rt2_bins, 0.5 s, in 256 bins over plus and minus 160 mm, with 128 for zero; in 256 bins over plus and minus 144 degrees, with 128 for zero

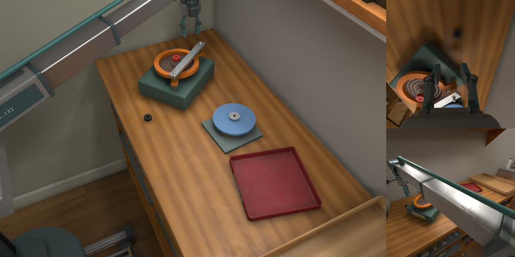R 929 318 154, 0 0 -100, 100 -8 0, 44. Base. Camera 419 -774 916, 28 60 -75, 90 -44 -1

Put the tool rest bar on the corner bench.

0 81 42 160 128 128 100 138 128 128 128
